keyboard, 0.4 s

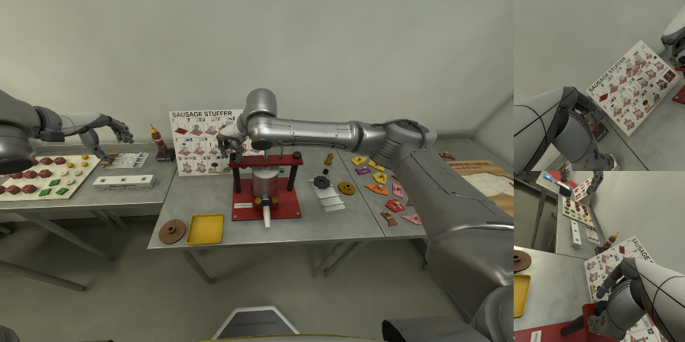R -88 411 460, 0 100 0, -84 0 55, 19, tips 15 26 134, 17 75 134, 7 48 67, -11 46 60. L -404 323 401, 4 98 17, -21 17 -96, 60, tips 12 -13 134, 25 -89 135, 7 -89 136, -11 -90 132. Base. Head -3 46. Camera 637, 0 72 69, 100 0 0

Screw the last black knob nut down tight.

R> d19 s1 z2 thumb 0 -2 1 index -1 2 1 middle 0 -1 9 ring 0 -1 8
